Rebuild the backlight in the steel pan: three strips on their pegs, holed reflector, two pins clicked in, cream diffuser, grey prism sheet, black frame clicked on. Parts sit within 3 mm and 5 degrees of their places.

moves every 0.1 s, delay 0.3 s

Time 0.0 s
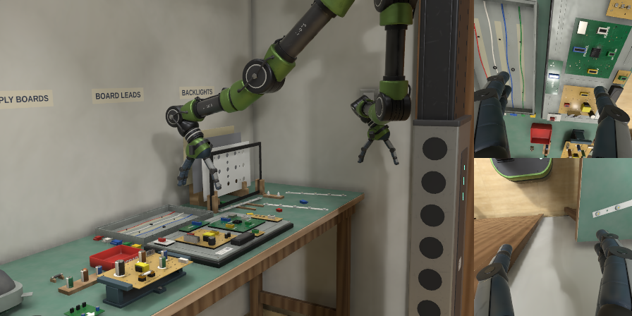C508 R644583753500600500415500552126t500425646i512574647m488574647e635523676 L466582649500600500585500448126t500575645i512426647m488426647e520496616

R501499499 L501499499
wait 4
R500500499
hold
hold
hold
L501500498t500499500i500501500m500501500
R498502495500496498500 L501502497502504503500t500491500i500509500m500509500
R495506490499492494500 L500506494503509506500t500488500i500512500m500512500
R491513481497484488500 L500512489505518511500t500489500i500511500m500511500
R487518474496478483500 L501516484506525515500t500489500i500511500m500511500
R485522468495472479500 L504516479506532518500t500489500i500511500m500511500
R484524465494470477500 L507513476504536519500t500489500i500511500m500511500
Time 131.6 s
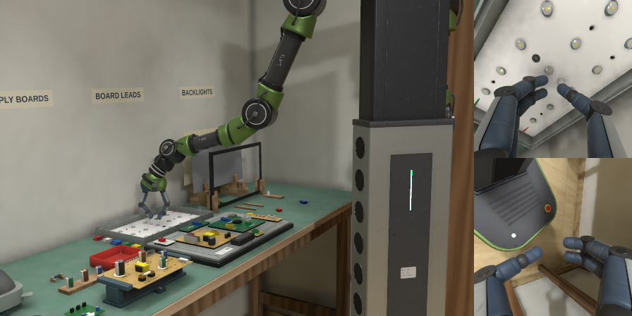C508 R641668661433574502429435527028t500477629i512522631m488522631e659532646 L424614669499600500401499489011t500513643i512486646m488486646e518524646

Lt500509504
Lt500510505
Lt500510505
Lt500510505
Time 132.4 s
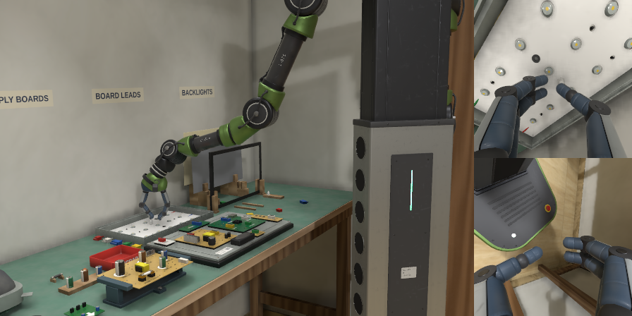C508 R641668661433574502429435527028t500477629i512522631m488522631e659532646 L425614669498600501401498489013t500514645i512484647m488484647e518525646

L502512498
L502514498t500512504
L502515498
L503516498t500513504
L503516498500499497500t500514504
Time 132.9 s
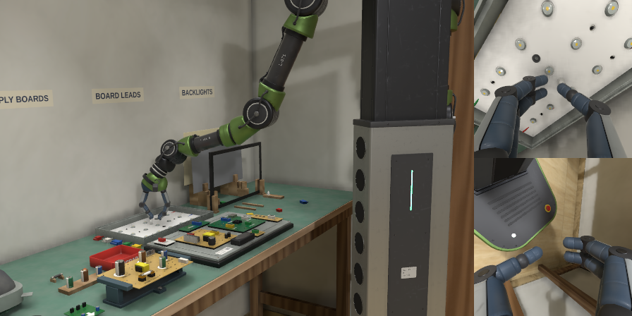C508 R642668661433574502429435527028t500477629i512522631m488522631e659532646 L424614669498600501401498489014t500515645i512484647m488484647e518524646

Lt500515505
hold
Lt500516505
Lt500517505
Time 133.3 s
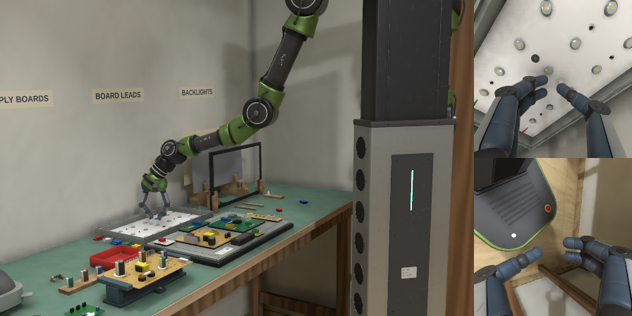C508 R642668661433574502429435527028t500477629i512522631m488522631e659532646 L424614669497600501401497489013t500514644i512484647m488484647e517524646

Lt500518505
hold
L503513498t500519505
L503509499
L502501499t500519506
L503491500
L511481502499502498500t500517505
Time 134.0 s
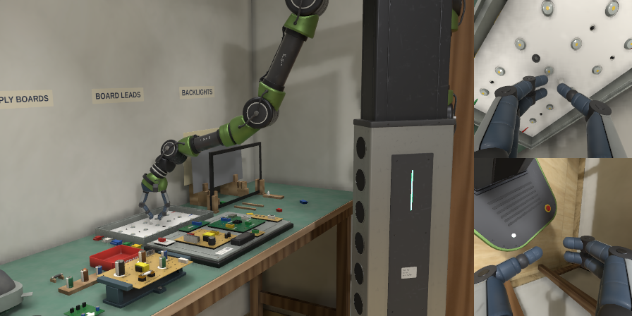C508 R642668661433574502429435527028t500477629i512522631m488522631e659532646 L425614669498600501401498488015t500516645i512484647m488484647e518524646

L523470506500503499500t500497499
L545467511500505500500t500488497
L562468514500506500500t500487496
L572471517500507500500t500491497
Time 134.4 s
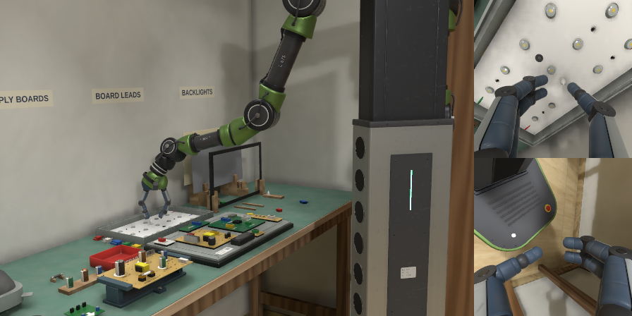C508 R641668662433574502429435527028t500477629i512522631m488522631e659532645 L427610669500600500401500489031t500532650i512484647m488484647e523527645

L576473519500508500500
L577475521500508499500
L577476522500509499500
L576478524500509499500
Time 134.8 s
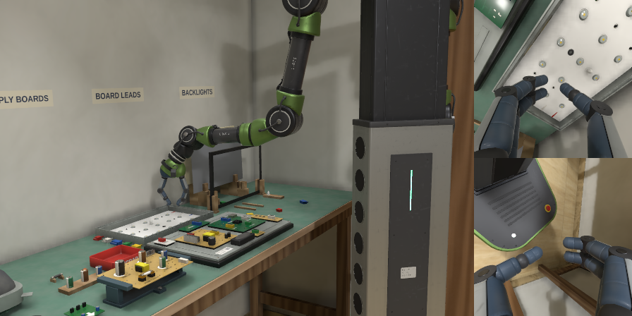C508 R641668661433574502429435527028t500477629i512522631m488522631e659532646 L450600676499600500400499498017t500518646i512484647m488484647e542531639

L576479526500509500500
L575481529501509500500
L573483532501509499500
L571486536501509499500
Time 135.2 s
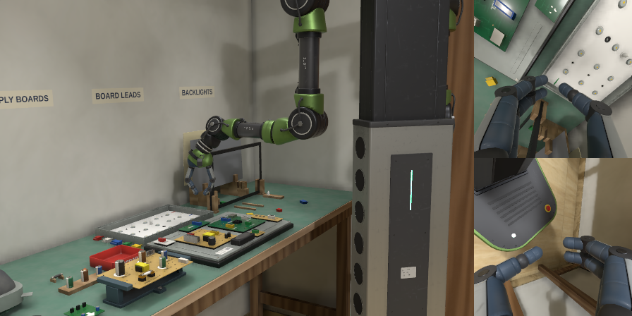C508 R641668661433574502429435527028t500477629i512522631m488522631e659532646 L470593682499600499400499506017t500518646i512484647m488484647e558532631

L569489540500510499500
L566494545500510499500
L563497550500511499500
L558502556501511499500
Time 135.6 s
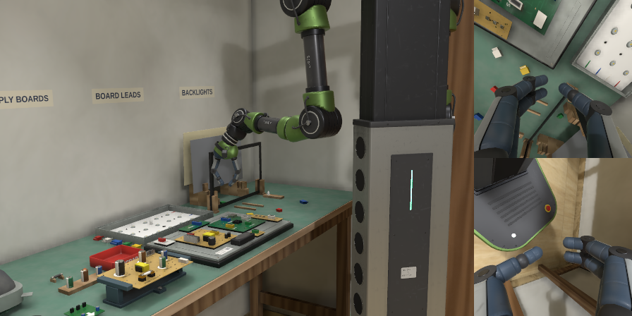C508 R641668661433574502429435527028t500477629i512522631m488522631e659532646 L493589693499600500401499516017t500518646i512484647m488484647e562531622

L554506561501511499500
L549511566501511499500
L544515570500511499500
L538519572500511500500
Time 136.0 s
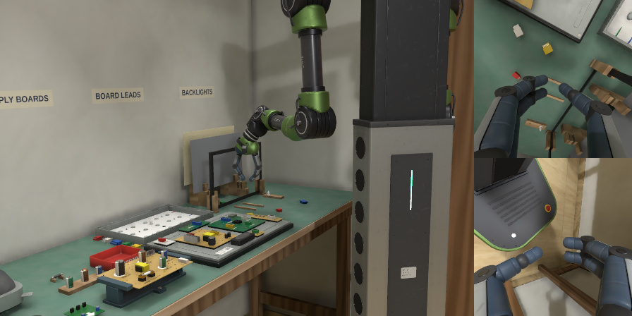C508 R641668661433574502429435527028t500477629i512522631m488522631e659532646 L511589710499600500404499527017t500518646i512484647m488484647e556531624

L533522573500511500500
L528524574501510499500
L524526573501510499500
L520526572501510499500
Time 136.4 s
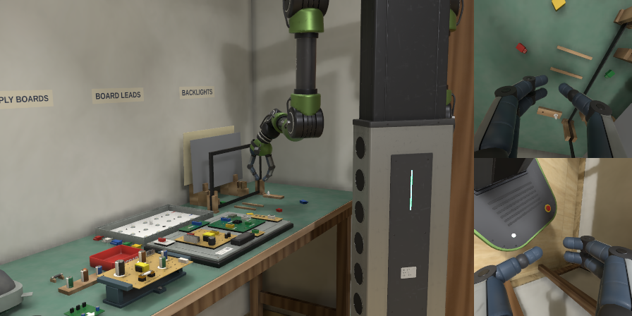C508 R641668661433574502429435527028t500477629i512522631m488522631e659532646 L524594732499600499408500539017t500518646i512484647m488484647e552532641

L516526568501509500500
L509523559501507500500
L502520548501505500500
L498514533
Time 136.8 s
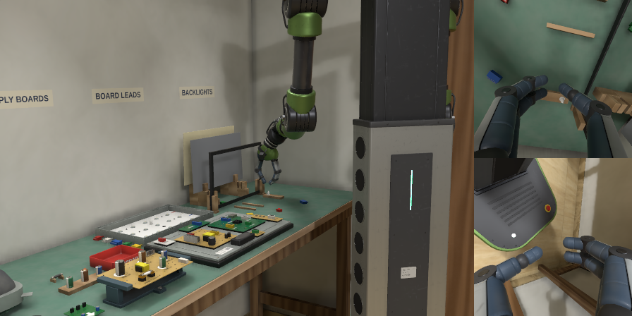C508 R641668662433574502429435527028t500477629i512522631m488522631e659532646 L530603755500600499412500548017t500518646i512484647m488484647e551527663

L495509520
hold
hold
L499500501
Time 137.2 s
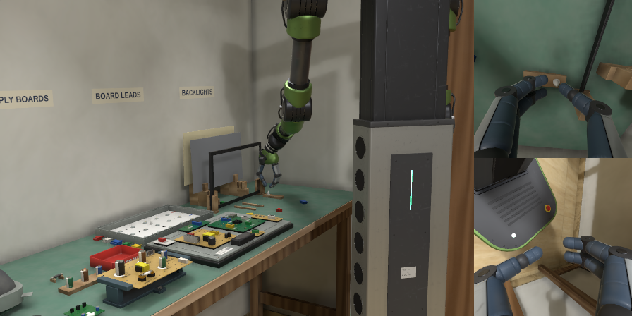C508 R641668662433574502429435527028t500477629i512522631m488522631e659532646 L530609768500600499414500552017t500518646i512484647m488484647e550521679

hold
hold
hold
hold
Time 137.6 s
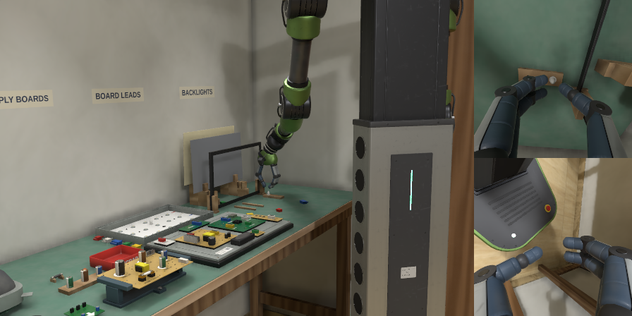C508 R641668661433574502429435527028t500477629i512522631m488522631e659532646 L530609769500600500415500552017t500518646i512484647m488484647e550520681

hold
L499499499
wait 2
L499503498
L500507498
L500512497
L500515498
L500515498
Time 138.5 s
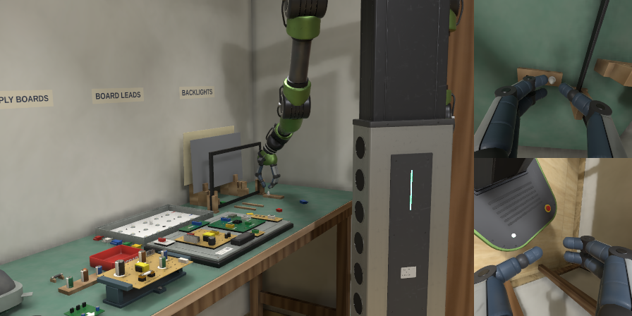C508 R641668662433574502429435527028t500477629i512522631m488522631e659532646 L529610769500600500415500552017t500518646i512484647m488484647e550519681

L500513498
L500509498
L500506499
hold
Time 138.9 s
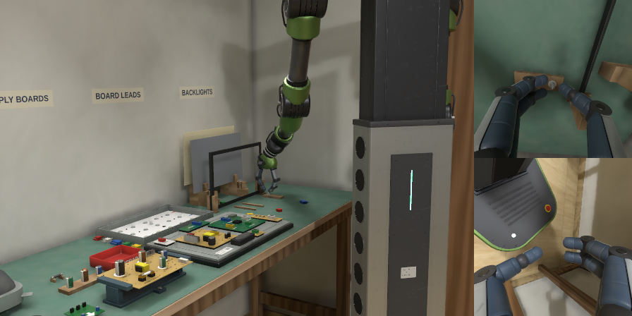C508 R641668662433574502429435527028t500477629i512522631m488522631e659532646 L529614769500600500415500552017t500518646i512484647m488484647e550518684

hold
L500500499500501500500
hold
hold
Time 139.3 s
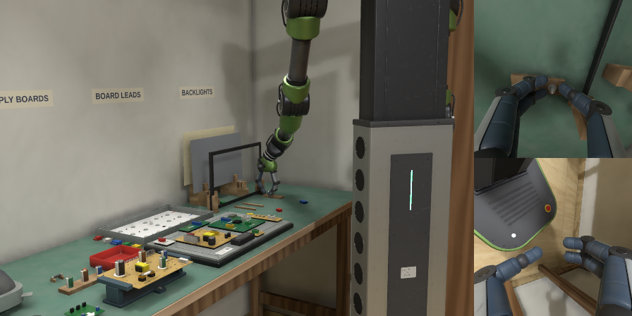C508 R641668662433574502429435527028t500477629i512522631m488522631e659532646 L529616769500600500415500552017t500518646i512484647m488484647e549517685

hold
Lt500496500i500498500m500503500
Lt500494499m500506498
Lt500494499
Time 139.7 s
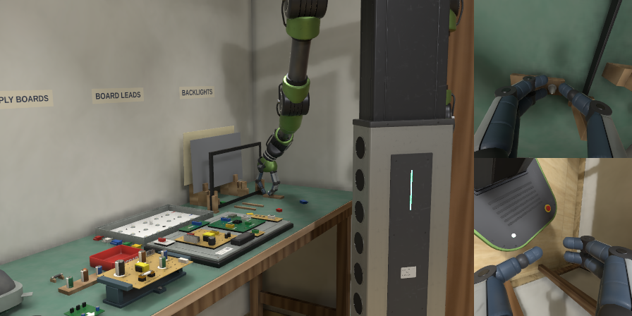C508 R641668662433574502429435527028t500477629i512522631m488522631e659532646 L529617769500600500415500553017t500518646i512484647m488484647e549517685

Lt500493498m500506498
Lt500494498m500505499
Lt500494498
Lt500494498m500505498
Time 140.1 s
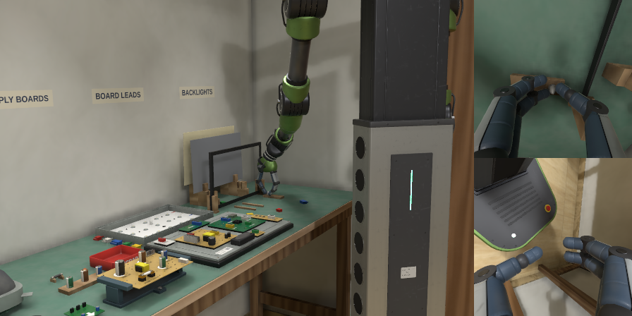C508 R641668662433574502429435527028t500477629i512522631m488522631e659532646 L529617769500600500415500553009t500511645i512482647m488489645e549517685

hold
Lm500506498
hold
Lt500496499
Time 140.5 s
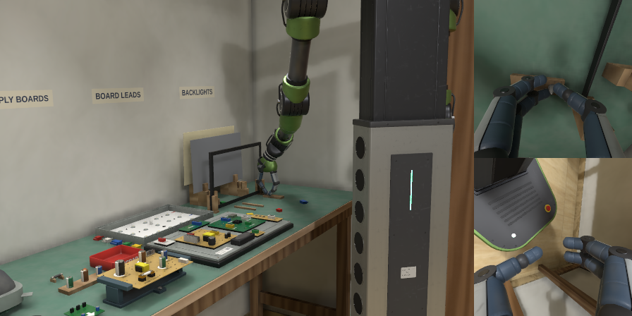C508 R641668662433574502429435527028t500477629i512522631m488522631e659532646 L529617769500600500415500553006t500508644i512482647m488489646e549517685

hold
hold
L501497499
L501492498500499500500
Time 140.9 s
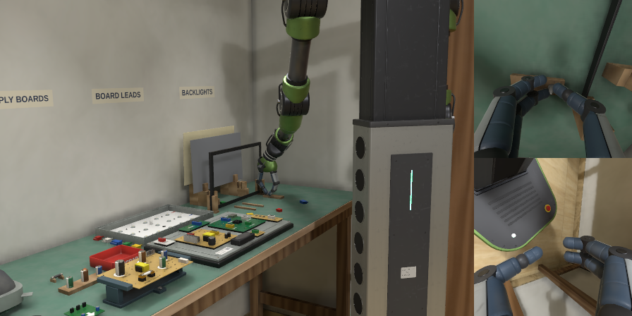C508 R641668662433574502429435527028t500477629i512522631m488522631e659532646 L529617769500600500415500553006t500508644i512482647m488489646e549517685

L503482495
L504473490
L506466476500498499500
L506465460500496499500
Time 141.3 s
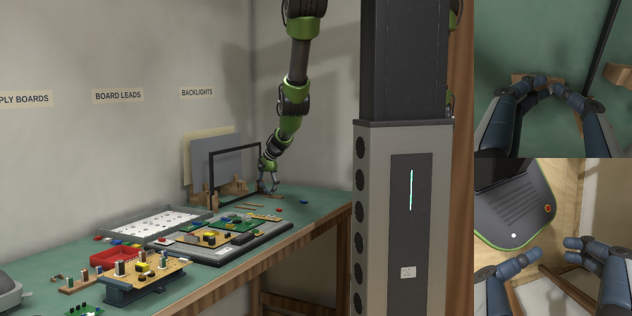C508 R641668662433574502429435527028t500477629i512522631m488522631e659532646 L530615769500600500415500552006t500508645i512482647m488489646e550518683

L501469443500493499500
L494474431500490499500
L486479423500488499500
L480482419500487498500
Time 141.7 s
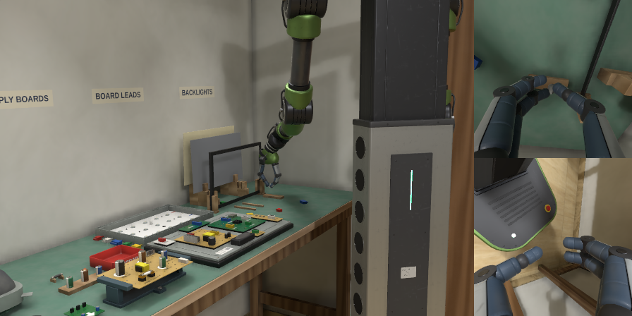C508 R641668662433574502429435527028t500477629i512522631m488522631e659532646 L531605759500600500413500549006t500508645i512482647m488489646e551526667

L474486419500486498500
L469488420500485498500
L462492423500484499500
L456494425500484499500
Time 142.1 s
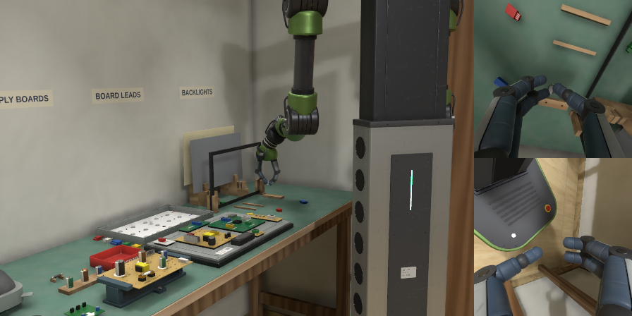C508 R641668661433574502429435527028t500477629i512522631m488522631e659532646 L526599735502600501407502537006t500508645i512482647m488489646e552532643

L452496427500484499500
L450497428500483499500
L448498430500483499500
L446499433500483499500
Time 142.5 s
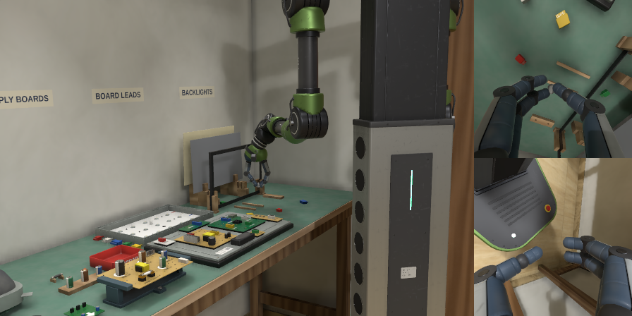C508 R641668661433574502429435527028t500477629i512522631m488522631e659532646 L513596712504600502402503521006t500508645i512482647m488489646e556531626

L441501438500484499500
L436503444500484499500
L430505450499485499500
L427506455499485499500
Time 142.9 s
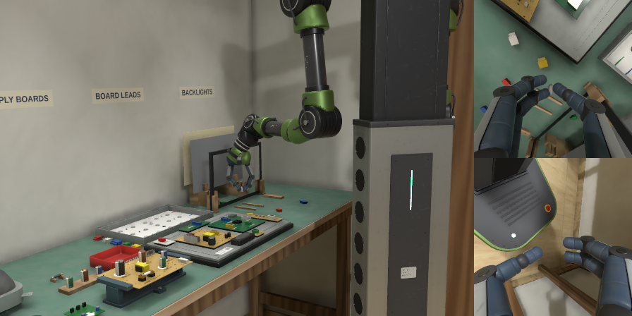C508 R641668661433574502429435527028t500477629i512522631m488522631e659532646 L496596691506600504400506502006t500508645i512482647m488489646e564530621

L424507457499485499500
L423508458500485499500
L423510460500486500500
L423513463500487500500
